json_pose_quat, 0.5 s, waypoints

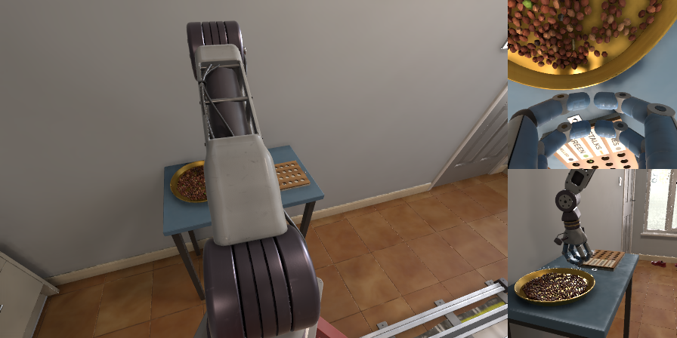R 513 -534 42, -17 -6 -98, 30 -95 1, 3, tips 18 -10 131, 18 10 130, -18 9 130, -18 -10 130. Head -69 42. Camera 173 112 706, 27 -70 -66, -93 -36 0
{"arm": {"position": [0.513, -0.534, 0.042], "rotation": [0.017, 0.984, 0.149, -0.091], "gripper": 0.003, "thumb": [0.018, -0.010, 0.131], "index": [0.018, 0.010, 0.130], "middle": [-0.018, 0.009, 0.130], "ring": [-0.018, -0.010, 0.130]}, "head": [-1.198, 0.727]}

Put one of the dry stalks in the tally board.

{"arm": {"position": [0.559, -0.505, 0.027], "rotation": [0.027, 0.966, 0.239, -0.098], "middle": [-0.018, 0.010, 0.130]}}
